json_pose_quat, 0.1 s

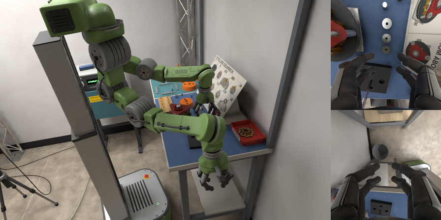R 286 -576 131, 10 -2 -99, -97 24 -10, 25, tips 18 -20 146, 18 21 147, -18 21 147, -18 -20 147. L 510 -143 73, -1 0 -100, 97 -23 -1, 50, tips 19 33 147, 18 -33 146, -18 -33 147, -18 33 146. Base. Camera 9 -951 759, 27 79 -56, 92 -38 -11
{"right": {"position": [0.286, -0.576, 0.131], "rotation": [0.034, -0.616, 0.786, -0.037], "gripper": 0.025, "thumb": [0.018, -0.020, 0.146], "index": [0.018, 0.021, 0.147], "middle": [-0.018, 0.021, 0.147], "ring": [-0.018, -0.020, 0.147]}, "left": {"position": [0.510, -0.143, 0.073], "rotation": [0.005, -0.786, -0.619, 0.002], "gripper": 0.050, "thumb": [0.019, 0.033, 0.147], "index": [0.018, -0.033, 0.146], "middle": [-0.018, -0.033, 0.147], "ring": [-0.018, 0.033, 0.146]}, "base": [0.000, 0.000, 0.000]}

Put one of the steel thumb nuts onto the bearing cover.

{"right": {"rotation": [0.033, -0.616, 0.786, -0.038]}, "left": {"position": [0.509, -0.143, 0.064], "rotation": [-0.001, -0.785, -0.620, 0.001], "middle": [-0.018, -0.034, 0.146], "ring": [-0.018, 0.034, 0.146]}}
